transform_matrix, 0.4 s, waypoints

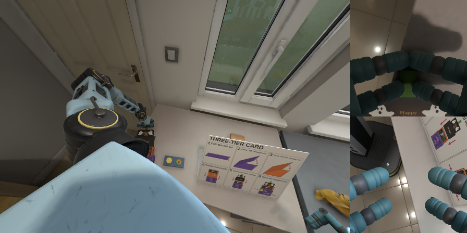R 360 -269 233, -17 60 -78, 96 28 0, 34, tips 19 -25 109, 19 25 109, -19 25 110, -19 -25 110. L 292 559 -1, 11 11 -99, 72 -69 0, 0, tips 19 7 108, 19 -7 108, -19 -12 110, -19 12 110. Base. Head 46 52. Camera 105 55 745, 43 44 -79, 72 -69 0
right matrix: -0.219 0.960 -0.173 0.360 0.753 0.279 0.597 -0.269 0.621 0.001 -0.784 0.233; gripper: 0.034; thumb: 0.019 -0.025 0.109; index: 0.019 0.025 0.109; middle: -0.019 0.025 0.110; ring: -0.019 -0.025 0.110
left matrix: 0.684 0.721 0.113 0.292 0.712 -0.693 0.114 0.559 0.160 0.003 -0.987 -0.001; gripper: 0.000; thumb: 0.019 0.007 0.108; index: 0.019 -0.007 0.108; middle: -0.019 -0.012 0.110; ring: -0.019 0.012 0.110
base: 0.000 0.000 0.000
head: 0.805 0.906

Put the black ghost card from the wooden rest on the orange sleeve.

right gripper: 0.033; ring: -0.019 -0.025 0.109
left matrix: 0.686 0.721 0.098 0.283 0.714 -0.693 0.099 0.551 0.139 0.002 -0.990 -0.001; thumb: 0.019 0.006 0.107; index: 0.019 -0.006 0.108; middle: -0.019 -0.007 0.107; ring: -0.019 0.007 0.107
